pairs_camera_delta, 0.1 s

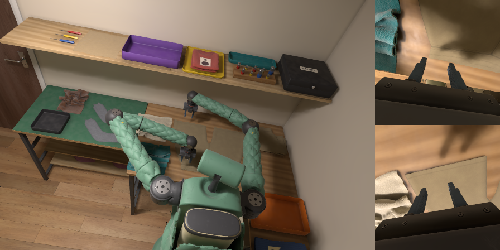R 11 -78 2032, -14 67 73, 99 17 4, 50. L -11 252 1760, -15 67 73, 98 17 4, 50. Base. Camera 1547, 15 -67 -73

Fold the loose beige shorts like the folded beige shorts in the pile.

R: position x=-43 y=+6 z=+19 rotation rx=+0.2 ry=+0.0 rz=+0.0 | L: position x=+1 y=+7 z=+8 | base forward=+0 left=+0 turn_left=+0.0
